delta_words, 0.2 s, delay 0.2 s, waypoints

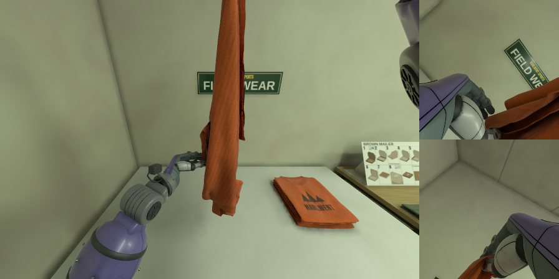R 63 -256 414, -15 47 87, -8 -88 46, 0, tips 14 39 125, 21 49 125, 5 48 126, -12 47 122. L -29 250 420, 88 4 47, 47 0 -88, 25, tips 15 -26 124, 21 -67 125, 4 -66 126, -13 -67 122. Base. Head 0 23. Camera 1466, 0 39 92, 100 0 0

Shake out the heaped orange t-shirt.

R right 1t507540477i496476486m501487493r500500500 L right 4 up 1 away 5 ccw 9 close 1t500500500i500500500m500500500r500500500 B500500500 E501503
